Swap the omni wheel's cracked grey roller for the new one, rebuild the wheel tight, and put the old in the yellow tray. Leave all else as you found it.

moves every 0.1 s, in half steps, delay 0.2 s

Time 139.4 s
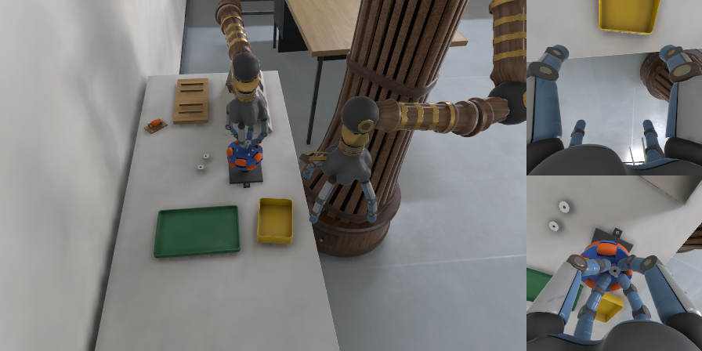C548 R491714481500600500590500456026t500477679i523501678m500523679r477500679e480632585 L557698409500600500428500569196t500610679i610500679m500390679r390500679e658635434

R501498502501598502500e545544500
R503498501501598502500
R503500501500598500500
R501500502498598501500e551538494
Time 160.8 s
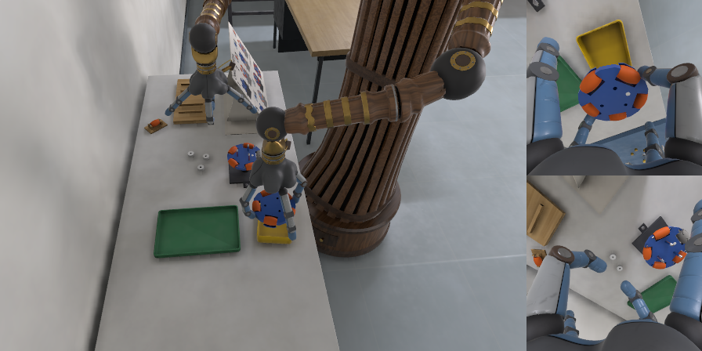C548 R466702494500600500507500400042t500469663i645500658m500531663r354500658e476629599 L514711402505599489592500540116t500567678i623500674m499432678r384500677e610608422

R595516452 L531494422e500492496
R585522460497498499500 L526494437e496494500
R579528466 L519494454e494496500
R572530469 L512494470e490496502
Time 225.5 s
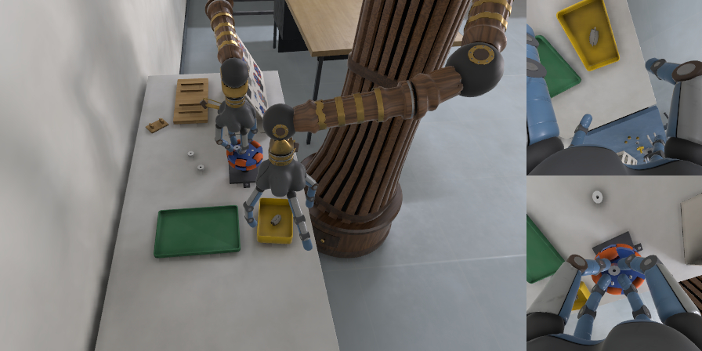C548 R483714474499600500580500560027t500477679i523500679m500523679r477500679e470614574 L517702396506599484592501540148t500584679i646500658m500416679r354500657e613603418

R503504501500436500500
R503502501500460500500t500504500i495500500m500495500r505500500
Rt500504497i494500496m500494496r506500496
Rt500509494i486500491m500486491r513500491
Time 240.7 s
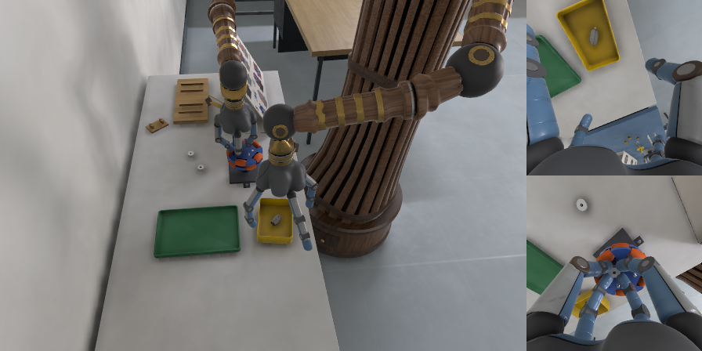C548 R482716474500600500600500496017t500482678i518499677m501518677r482500678e476625577 L517701396506599484592501540148t500584679i646500658m500416679r354500657e614603418

R503496501500602500500
R503496501501602502500
R503494501501602502500
R503494501500604500500e538536492
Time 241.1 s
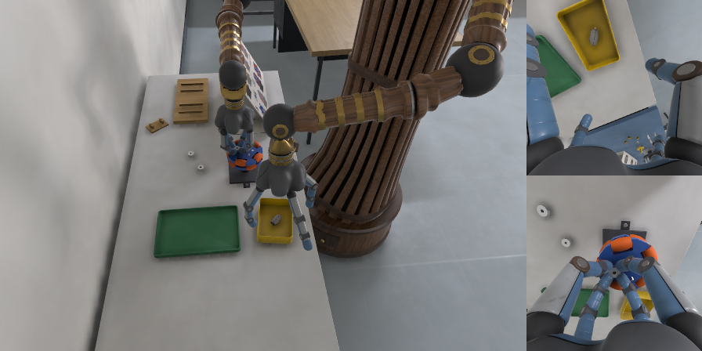C548 R482716474500600500567500426016t500482678i518499677m501518677r482501677e484634579 L517701396506599484592501540148t500584679i646500658m500416679r354500657e613603418

R503496501500606500500
R503496501500606500500
R503494501501606502500e543532488
R504494500501608502500i482502489m497482489r518497489
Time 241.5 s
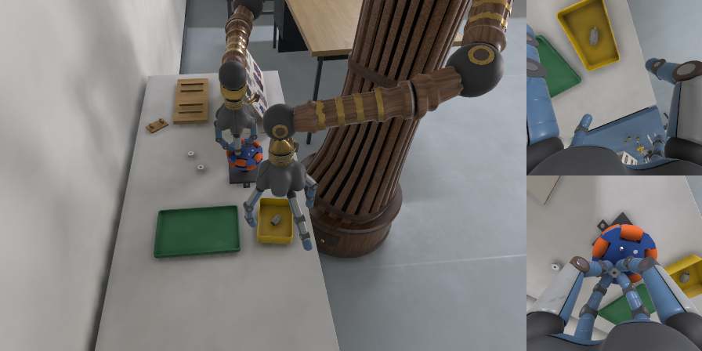C548 R482716474501600500491500400016t500482678i518499678m501518677r482501677e494644579 L517701396506599484592501540148t500584679i646500658m500416679r354500657e613603418

R503496501500608500500e541526485
R503494501500606500500
R503494501501604502500
R503494501499602503500e535518485
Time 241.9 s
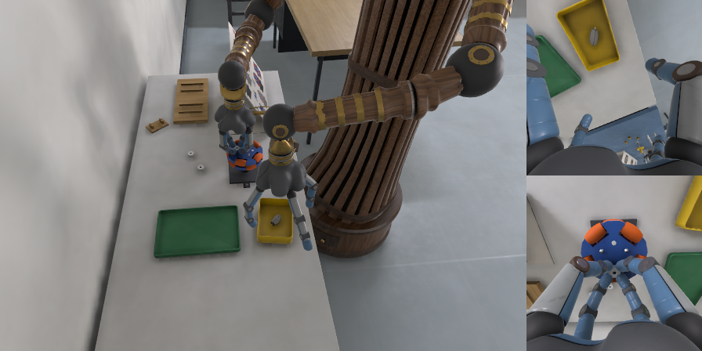C548 R482716474501600500420501440017t500482678i518500677m500518677r482500678e504650577 L517701396506599484592501540148t500584679i646500658m500416679r354500657e613603418

R503494501499602503500
R503494501501602502500
R503494501500602500500e525510482
R503494501500602500500
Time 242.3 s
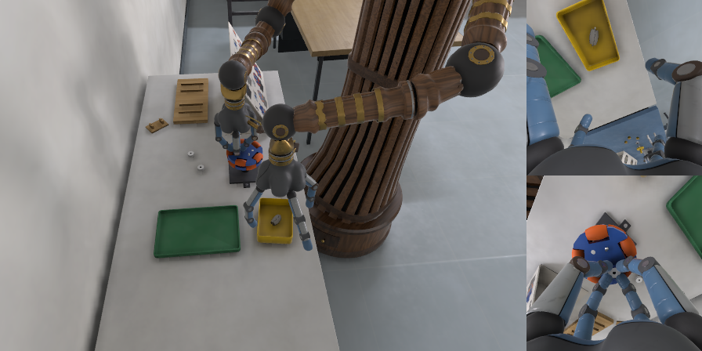C548 R483716474500600500400500505017t500482678i518500677m500518677r482500678e511654575 L517701396506599484592501540148t500584679i646500658m500416679r354500657e613603418

R503494501501602502500
R503494501501600502500t500511494i485501492m499484491r516499491e520506486
R503494503499584503500t500505498i494500497m500493497r507499497
R503494503499564503500t500499500i501500500m500501500r499500500
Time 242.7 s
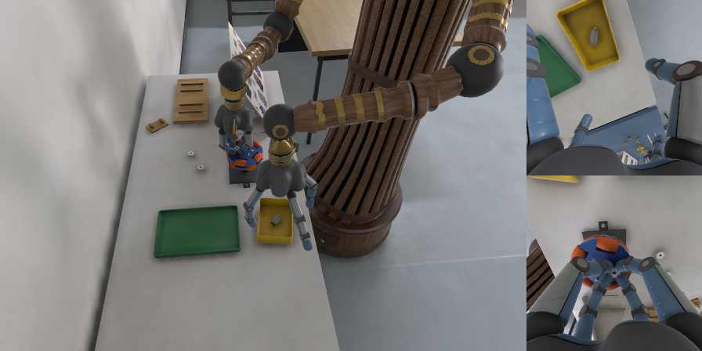C548 R483716474501600500441500581017t500482678i518500677m500518677r482500678e520658571 L517702396506599484592501540148t500584679i646500658m500416679r354500657e613603418

R501496502500538500500
R501496502t500499499i501501499m499502499r498500499
hold
Rr499500500
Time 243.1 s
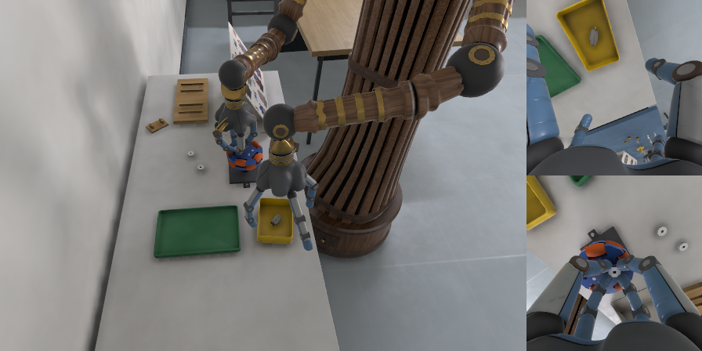C548 R483716474501600500470500595021t500480678i521500678m501520678r480500678e522659571 L517701396506599484592501540148t500584679i646500658m500416679r354500657e613603418

hold
hold
R503492501501456502500e478490499
R503486501501414502500e467486504
R501488502500400500500e465486504
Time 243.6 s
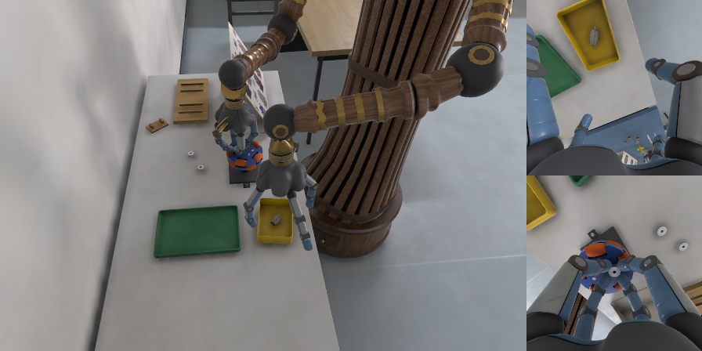C548 R483715474500600500456500590022t500480678i521500677m500521677r479500678e521658571 L517702396506599484592501540148t500584679i646500658m500416679r354500657e613603418

R501496502499398498500t500498501i500500501m500501501r499500501e466484506
R499498503499400498500i501500501r498500501
R501498504500400500500t500498501i502500501m500502502e462482506
R501498504500398500500m500501501
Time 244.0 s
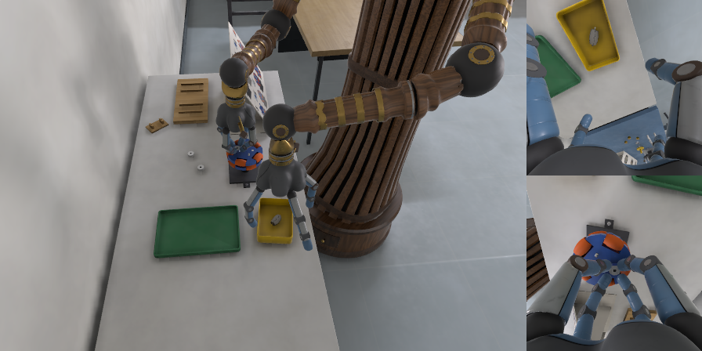C548 R483714474500600500406500533024t500479678i522500678m500522678r478500678e515656574 L517701396506599484592501540148t500584679i646500658m500416679r354500657e613603418

R499498503502396499500t500499500r499500500
R501498502501394497500e450472504
R503498501499394498500
R499496503499396498500e450468504
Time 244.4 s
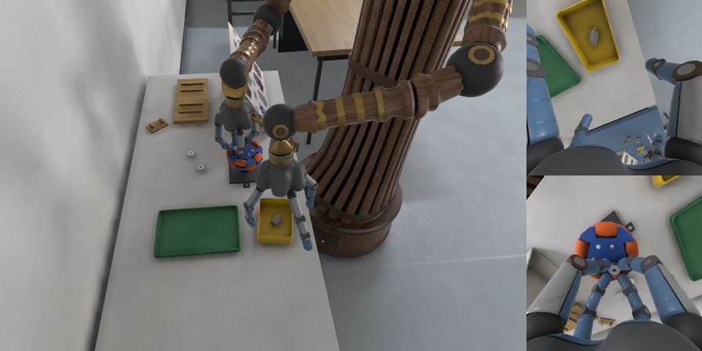C548 R483714474500600500411500454026t500477679i523500679m500523679r477500679e506652576 L517702396506599484592501540148t500584679i646500658m500416679r354500657e613603418

R501496502500396500500
R501498502500394500500e449460500
R501498502501394497500
R501496502501394497500
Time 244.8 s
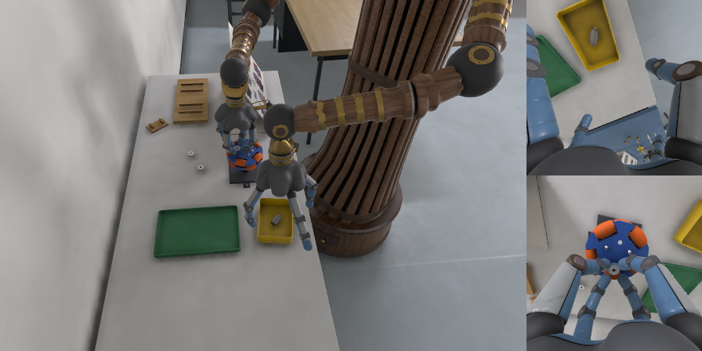C548 R483714474499600500473500404026t500477678i523500679m500523679r477500679e496645579 L517701396506599484592501540148t500584679i646500658m500416679r354500657e613603418

R501498502500394500500e453456494
R501498502500396500500
R501496502499396498500
R501496502499396498500e459454487
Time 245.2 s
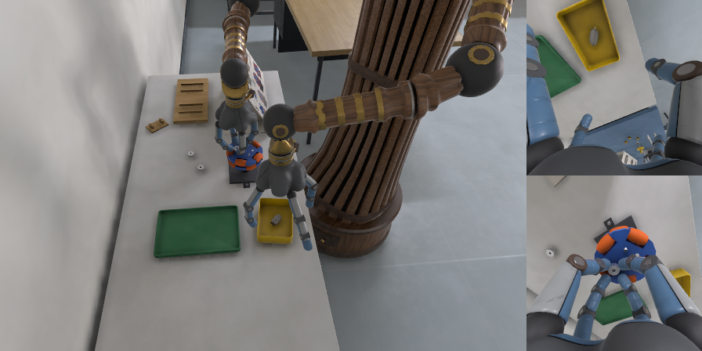C548 R483714474499600500552501415026t500477678i523500679m500523679r477500679e486636579 L517701396506599484592501540148t500584679i646500658m500416679r354500657e613603418

R501498502500398500500
R503498501500400500500
R503498501501400497500
R501496502501400497500e469452480
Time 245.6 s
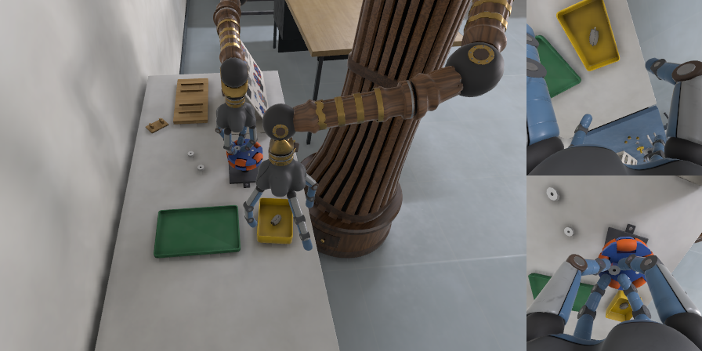C548 R483714474499600500598501478026t500477678i523500679m500523679r477500679e477626578 L517702396506599484592501540148t500584679i646500658m500416679r354500657e613603418

R501496502500400500500
R503500501500400500500
R503504501499402498500
R501506502499410498500t500503500i497500500m500496500r503500500
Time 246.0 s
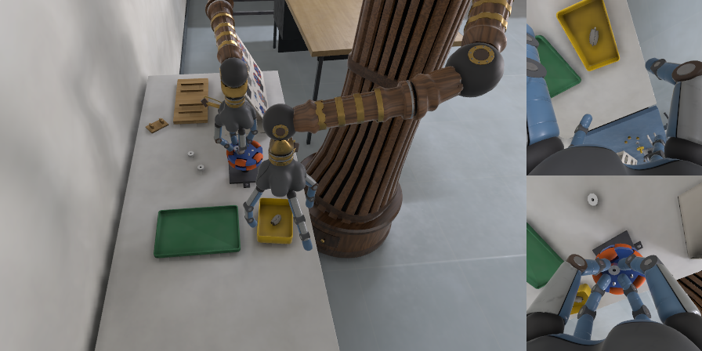C548 R483715474499600500585500553026t500477679i523500679m500523679r477500679e471616574 L517702396506599484592501540148t500584679i646500658m500416679r354500657e613603418

R501504502500426500500t500504500i496500500m500495500r504500500e489472481
R503502501500448500500t500504500i496500500m500495500r505500500
R501500502500474500500t500501500i498500499m500498499r502500499
Rt500505497i491500495m500490494r509500495
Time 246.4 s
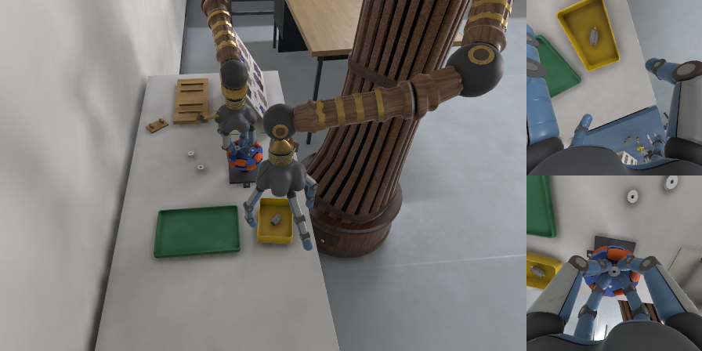C548 R483716474500600500542500591020t500480679i520500679m500520679r480500679e468610572 L517701396506599484592501540148t500584679i646500658m500416679r354500657e613603418

Rt500511493i483500490m500483489r516500490
Rt500509495i487500493m500486492r513500493
R503496501500512500500m501487493
R503496501500550500500i488499493
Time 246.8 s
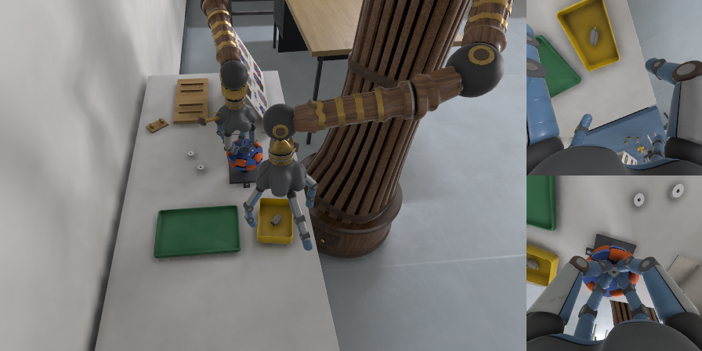C548 R483716474500600500539500592017t500481678i519500678m500518678r482500677e468610572 L517702396506599484592501540148t500584679i646500658m500416679r354500657e613603418

R503496501498584501500i488500493
R501498502498596501500t500509495i487500493r512500493e520536508
R501498502500600500500t500511493i483501490m499483490r515500491
R501496502500602500500t500513492i481501489m499481488r518500489
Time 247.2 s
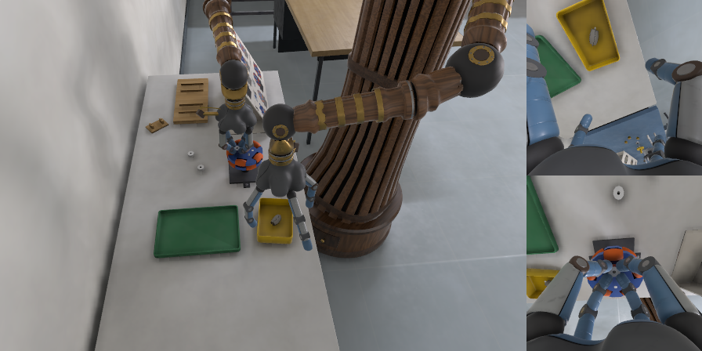C548 R483716474500600500575500566017t500481678i519500678m501518678r482500677e470614574 L517701396506599484592501540148t500584679i646500658m500416679r354500657e613603418

R503496501500600500500
R503496501501600502500t500512493e528538500
R503496501501600502500m500481489r517499490
R503496501500600500500
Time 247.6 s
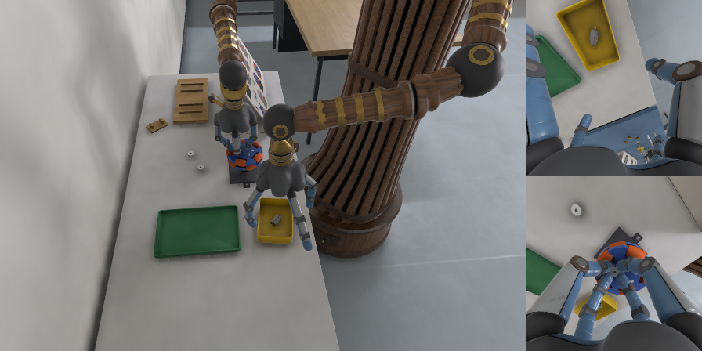C548 R483716474500600500599500483016t500482677i518500677m500518678r482500677e477626577 L517702396506599484592501540148t500584679i646500658m500416679r354500657e614603418

R503496503500602500500
R503496503501602502500e535536498
R503496501501604502500
R503496501501606502500
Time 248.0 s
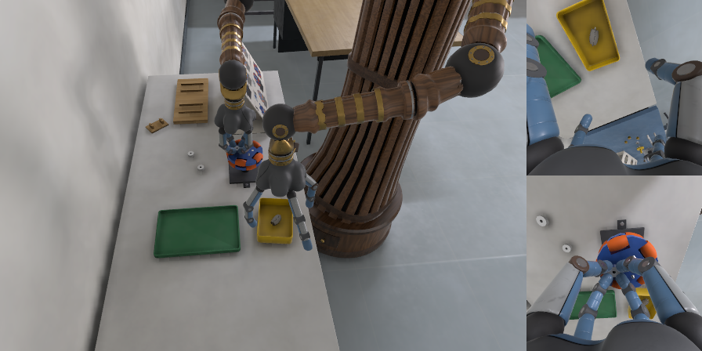C548 R483716474500600500558500418017t500482677i518500677m500518678r482500677e485635579 L517701396506599484592501540148t500584679i646500658m500416679r354500657e614603418

R503496503500606500500e541536491
R503496503498604501500
R503496501501604502500
R503496501501606502500e541526483
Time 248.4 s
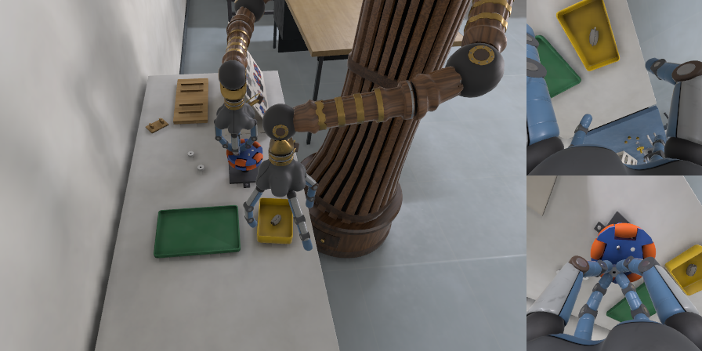C548 R482716474500600500479500402017t500482677i518500677m500518678r482500677e496645579 L517702396506599484592501540148t500584679i646500658m500416679r354500657e613603418

R504496500501606502500
R503496501500606500500
R503496501498604501500e537520484
R504496500499604503500
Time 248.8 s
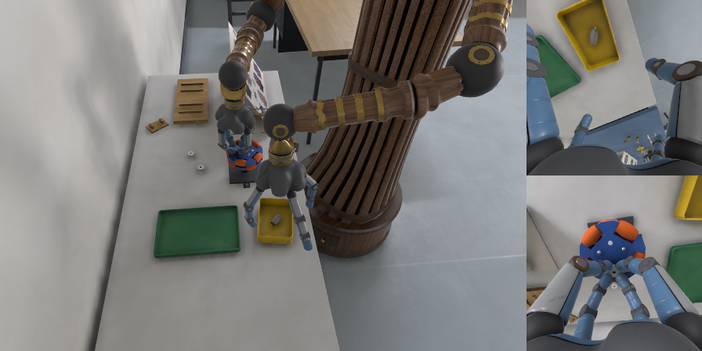C548 R482716474501600500414501449016t500482677i518500677m500518678r482500677e506651576 L517701396506599484592501539148t500584679i646500658m500416679r354500657e613603418

R503496501501606502500
R503496501501604502500e527510481
R504496500501602502500
R503496501499600503500
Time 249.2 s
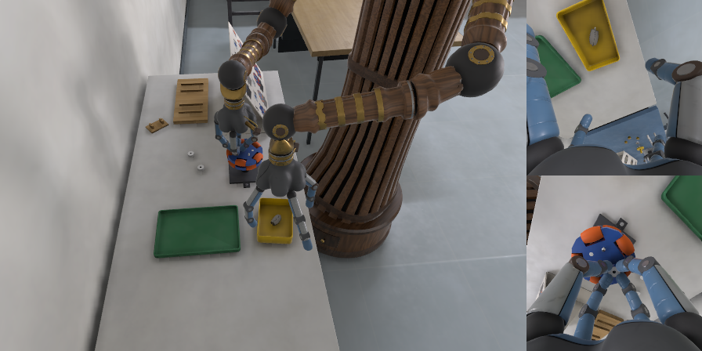C548 R482716474500600500404500528016t500482677i518499677m501518678r483501677e514656574 L517701396506599484592501540148t500584679i646500658m500416679r354500657e613603418

R503496501499600503500e520506486
R503496501500592500500i482503489m496481489r516496490
R503496501500574500500t500510494i484505491m495484491r514494492
R503498501501548502500t500509495i486506492m493486492r510493494
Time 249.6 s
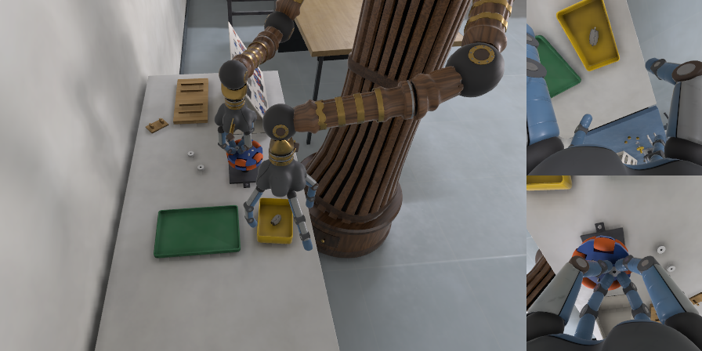C548 R483716474500600500449500586016t500482677i519497677m504518678r483503677e520658571 L517701396506599484592501540148t500584679i646500658m500416679r354500657e613603418

R501498502499522503500t500510495i484507491m492484491r511493494
Rt500512493i481507489m492482489r513492492
R501498502i480508488m492481488r515492491
hold
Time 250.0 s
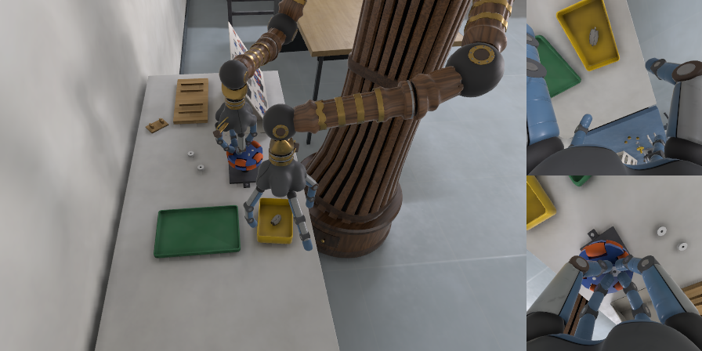C548 R483716474500600500469500595017t500482677i519497678m504518678r483503676e523659571 L517702396506599484592501540148t500584679i646500658m500416679r354500657e613603418

Rt500507496i489504494m496489494r508496496
Rt500501500i499500500m500499500r501500500
Rt500496502i505498502m502504502r497502501
Rt500493503i506498502m503506502r496502501
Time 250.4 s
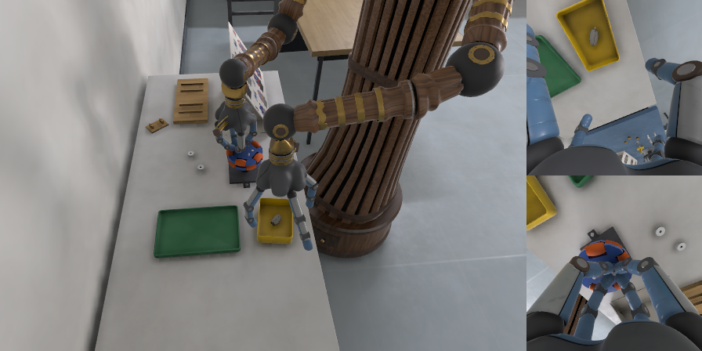C548 R482715474499600500469500595008t500487674i515499675m501514675r485500676e522658571 L517701396506599484592501539148t500584679i646500658m500416679r354500657e613603418

Rt500492503i507498502m502507502r496502501
Rt500491503i506499502m501506501r496501501
Rt500489504r496500500
Rt500487505i502500500r498500500
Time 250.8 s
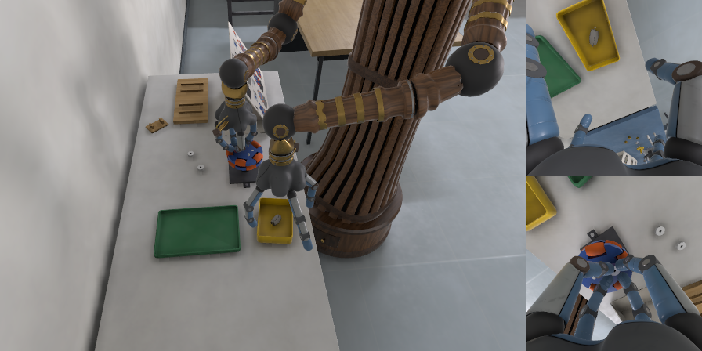C548 R482715474499600500470500595015t500486673i521497678m504521678r481503677e522659571 L517702396506599484592501539148t500584679i646500658m500416679r354500657e613603418

Rt500489504
Rt500498502i502501501m498502501r498499501
Ri502502501m497503501r497498502
Rt500502500i502502501m497503501r496498502
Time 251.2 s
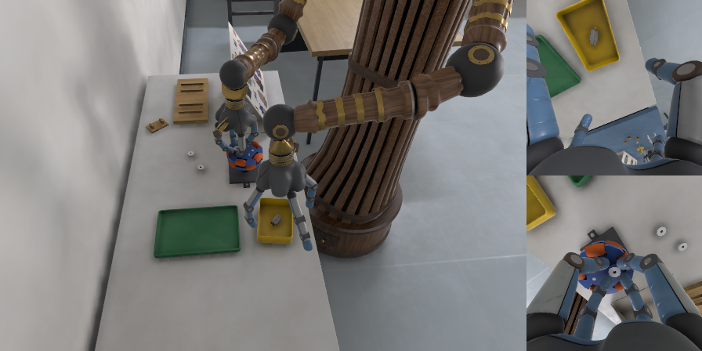C548 R483716474500600500469500595030t500473679i523497678m504523678r479503677e523659571 L517702396506599484592501540148t500584679i646500658m500416679r354500657e613603418

hold
hold
Ri501501500
hold
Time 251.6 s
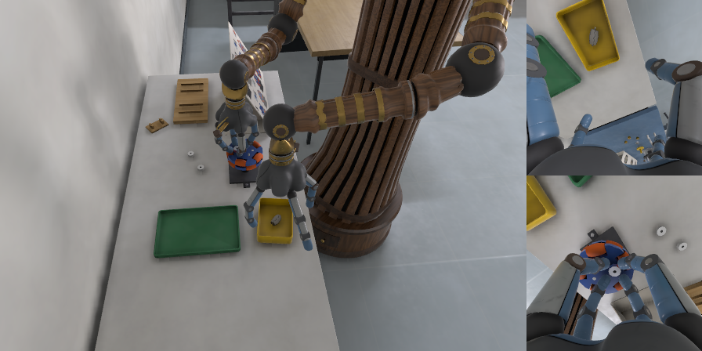C548 R483716474499600500469500595031t500475679i524499678m501525679r475501679e523659571 L517701396506599484592501540148t500584679i646500658m500416679r354500657e613603418

Ri502501501
R499500503i502501501
hold
hold
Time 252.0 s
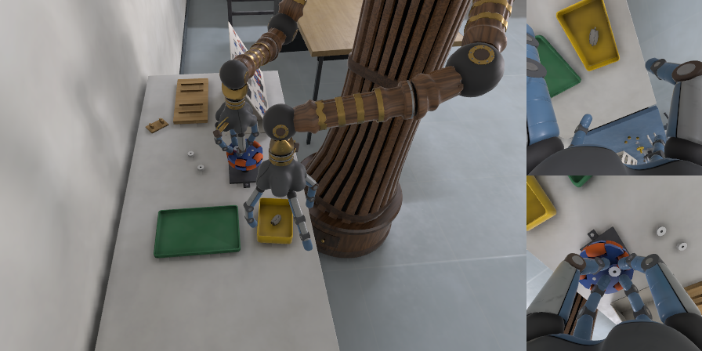C548 R483716474499600500469500595031t500475679i524499678m501525679r475501679e523659571 L517701396506599484592501540148t500584679i646500658m500416679r354500657e613603418

hold
R501484502i503501501
R495470504500494500500
R475472503500468500500i501500500
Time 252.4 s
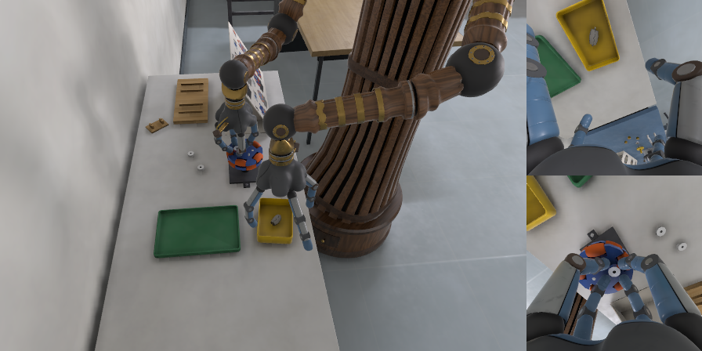C548 R482715474499600500469500595031t500475679i525500679m501525679r475501679e522658571 L517702396506599484592501540148t500584679i646500658m500416679r354500657e613603418

R454484502502442499500i499500500m499500500e445474495
R437496504501424497500i499500500r499499500e432466495
R427502506499414498500e433462497
R425502504500410500500e433460497
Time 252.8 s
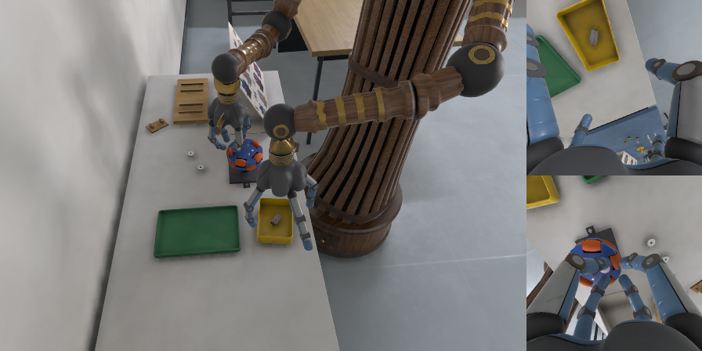C548 R473711475500600501435499576031t500475679i526500679m500525679r475500679e513654571 L517701396506599484592501540148t500584679i646500658m500416679r354500657e613603418

R427504506500410500500e435458496
R436506505499410498500e441458496
R444510504497410499500e449460495
R456518503498410501500e457464494
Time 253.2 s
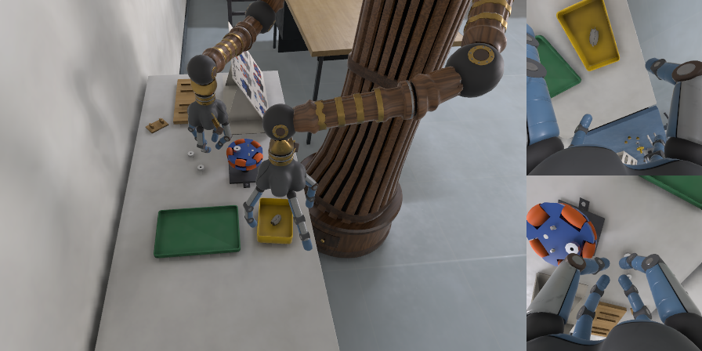C548 R457713475500600501401500516031t500475679i526500679m500525679r474500679e500646571 L517701396506599484592501540148t500584679i646500658m500416679r354500657e613603418

R469526503498410501500e466468494
R480534503500410500500e471472491
R486538503500410500500e477476489
R494540502498410501500e483482489
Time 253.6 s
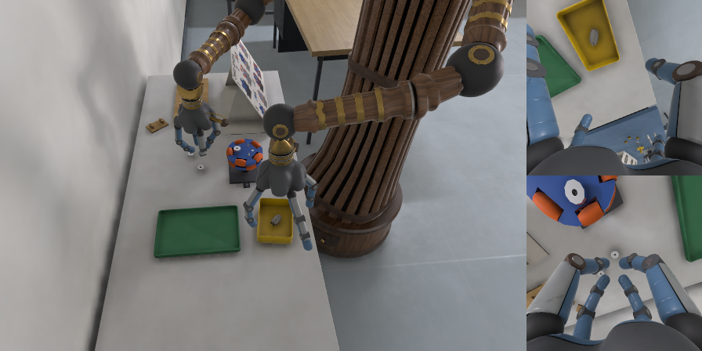C548 R450718475500600500410500456031t500475679i526500679m500525679r474500679e493641571 L517701396506599484592501540148t500584679i646500658m500416679r354500657e613603418

R501544502498410501500e487484488
R501544502500410500500
R503542501500414500500
R503534501497432499500
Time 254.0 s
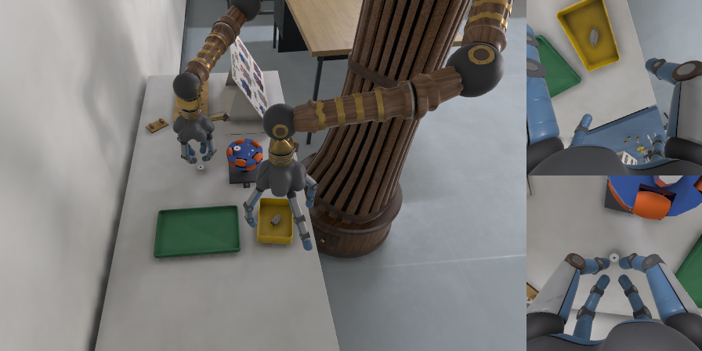C548 R448730476500600501469501405031t500475679i526500679m500525679r474500679e489636570 L517701396506599484592501540148t500584679i646500658m500416679r354500657e613603418

R501524502498452501500
R501510504500474500500
R505500502500492500500
hold
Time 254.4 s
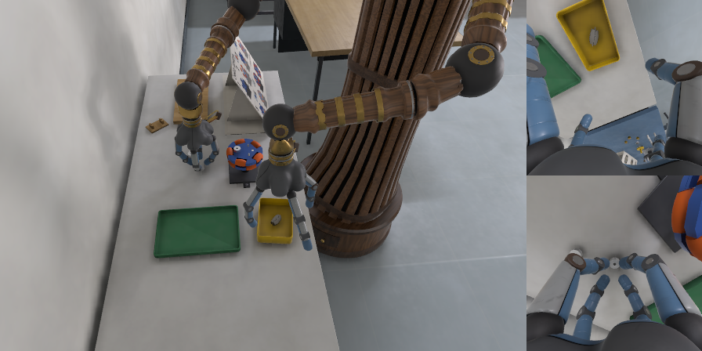C548 R448736476500600500508500400031t500475679i526500679m500525679r474500679e488635568 L517701396506599484592501540148t500584679i646500658m500416679r354500657e613603418

hold
R501498502
hold
hold
hold
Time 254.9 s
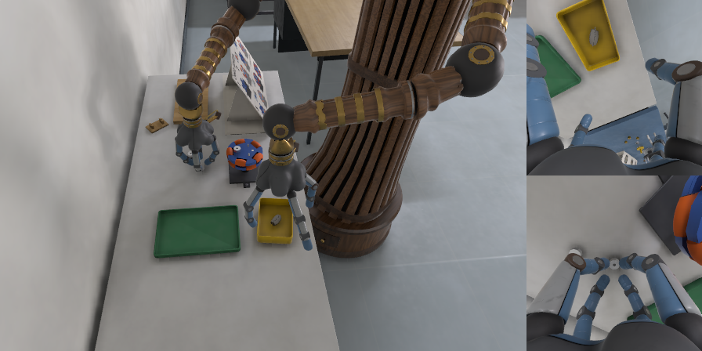C548 R448736476500600500508500400031t500475679i526500679m500525679r474500679e488635568 L517701396506599484592501540148t500584679i646500658m500416679r354500657e613603418

hold
hold
R505498502
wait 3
R503510503
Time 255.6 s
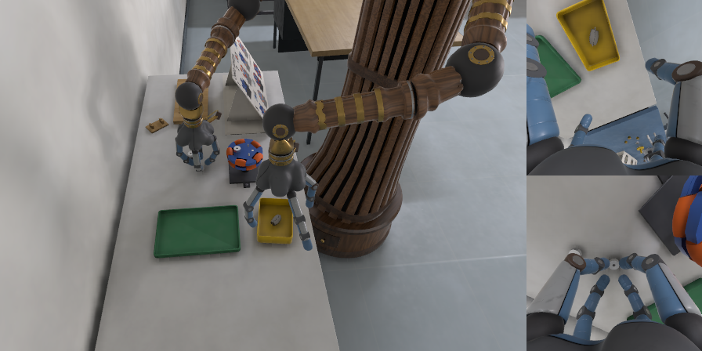C548 R448736476500600500508500400031t500475679i526500679m500525679r474500679e488635568 L517701396506599484592501540148t500584679i646500658m500416679r354500657e613603418

R503524503
R503530503
R503526501
R503514501
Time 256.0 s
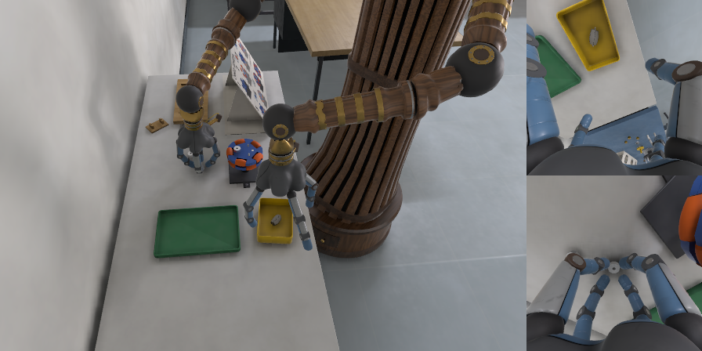C548 R449740476500600500508500400031t500475679i526500679m500525679r474500679e490636566 L517701396506599484592501540148t500584679i646500658m500416679r354500657e613603418

R503502503
hold
Rt500503500i497500500m500497500r502500500
Rt500505500i495500500m500495500r505500500
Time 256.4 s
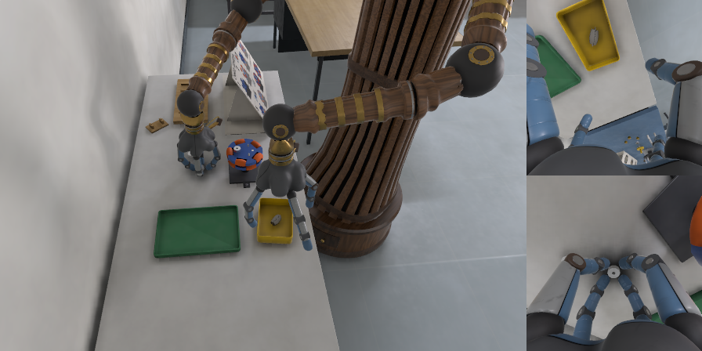C548 R449743476500600500508500400031t500475679i526500679m500525679r474500679e490636566 L517701396506599484592501540148t500584679i646500658m500416679r354500657e613603418

Rt500505500i495500500
Rt500505500i494500500m500495500r505500500
Ri495500500m500496500r505500500
Rt500505497i493500496m500492496r507500496
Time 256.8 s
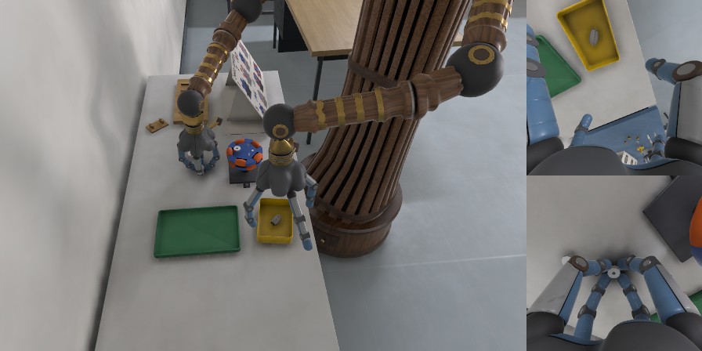C548 R449743476500600500508500400021t500480679i521500679m500521679r479500679e490636566 L517701396506599484592501540148t500584679i646500658m500416679r354500657e613603418

Rt500510494i486500491m500485491r515500491
Rt500514491i481500487m500479487r520500487
hold
hold
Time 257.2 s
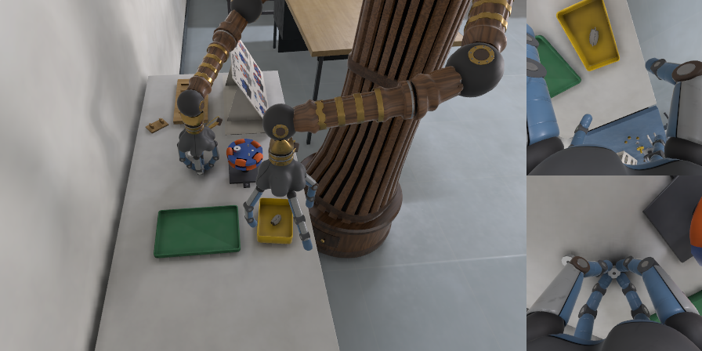C548 R449743476500600500508500400017t500482678i518499678m501518678r481500678e490636566 L517702396506599484592501540148t500584679i646500658m500416679r354500657e613603418

R503482501500498500500m499481489
R503466501500492500500e485486501
R501450504500474500500e476480509
R499436503500452500500
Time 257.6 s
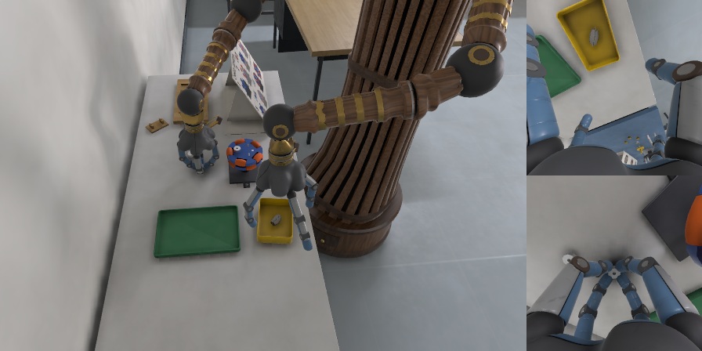C548 R449739476500600500511500401016t500482678i518499677m501518678r482500677e489636567 L517701396506599484592501540148t500584679i646500658m500416679r354500657e613603418

R501420502499430498500
R504410500499416498500i482501490m498481489r518499490
R515416501502410499500e461458510
R527430498502408499500e463456503
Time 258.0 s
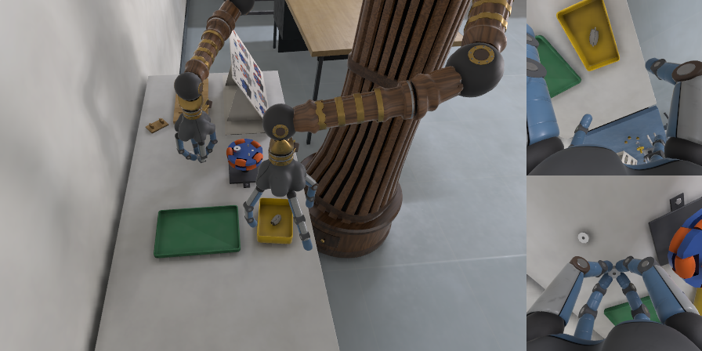C548 R449722476500600499557499418016t500482678i518499677m501518678r482500677e482631574 L517701396506599484592501540148t500584679i646500658m500416679r354500657e613603418

R539448496502406499500
R551464494501406497500
R566478493501408497500
R571488491500408500500e486478486
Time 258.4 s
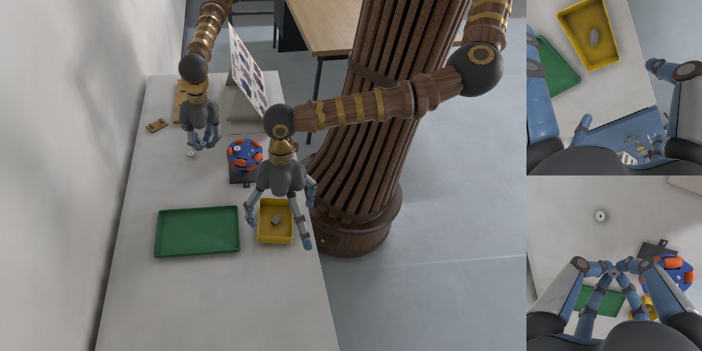C548 R457711475500600500597500476017t500482678i518500677m500518678r481500677e476624577 L517701396506599484592501540148t500584679i646500658m500416679r354500657e613603418

R576496491500408500500e487476481
R576496491502408499500
R579498490501408497500
R579498490499408498500
